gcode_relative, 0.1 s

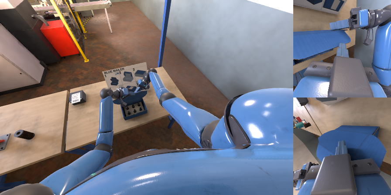R 634 -89 171, -14 70 -70, -5 -71 -70, 0. L 562 -54 254, 28 -70 -66, -21 -71 67, 0. Base. Head -17 56. Camera 93 -21 881, 54 -16 -83, -29 -96 0

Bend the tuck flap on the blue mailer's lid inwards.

T2 G91 G1 X-3.7 Y0.1 Z-9.2 A0.2 B-3.8 C-0.1 S0.3
